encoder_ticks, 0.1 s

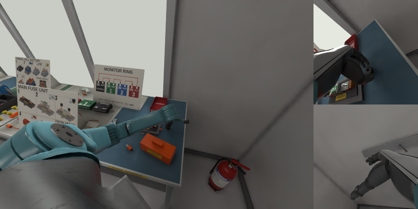R joints 59 61 -39 137 21 -97 140, 522 -305 358, 84 31 -44, 34 -94 0, 96, tips 15 -12 123, 21 106 124, 4 106 125. L joints 29 36 -29 104 8 -94 70, 506 336 31, 0 0 -100, -72 -69 0, 32, tips 15 -24 124, 22 -69 125, 4 -71 125. Torso joints 343. Base. Head 44 38. Camera 118 60 562, 57 55 -61, 69 -72 0
2721,2744,1607,3612,2288,939,3646,96,15,-12,123,21,106,124,4,106,125,2381,2459,1717,3234,2138,974,2847,32,15,-24,124,22,-69,125,4,-71,125,343,0,0,2048,2548,2480

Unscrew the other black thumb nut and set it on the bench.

2721,2743,1607,3613,2288,938,3646,96,15,-12,123,21,106,124,4,106,125,2393,2479,1741,3279,2167,930,2826,39,15,-20,124,22,-73,125,4,-74,125,343,0,0,2048,2547,2480
